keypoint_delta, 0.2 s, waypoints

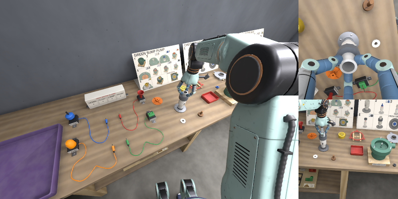R 224 462 489, 0 100 0, -48 0 -88, 25, tips 0 -20 145, 18 11 146, -19 10 146. Camera 618, 0 73 68, 100 0 0

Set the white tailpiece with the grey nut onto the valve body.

R500508500484500491516500509t500522488i472482481m528484482
